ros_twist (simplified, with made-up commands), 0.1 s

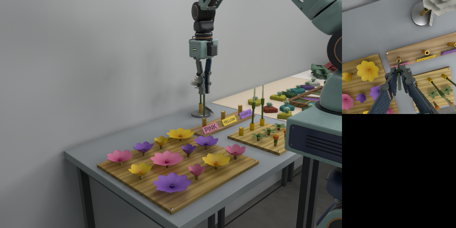R 571 -74 164, 0 0 -100, 0 -100 0, 12. Base. Camera -254 817 475, 71 -62 -32, -67 -75 -4

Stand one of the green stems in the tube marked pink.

twist: {linear: {x: -0.007, y: 0.008, z: -0.031}, angular: {x: -0.07, y: -0.06, z: 0.00}}
gripper: {position: 0.008}
cmd_vel: {linear: {x: 0.000, y: 0.000}, angular: {z: 0.00}}
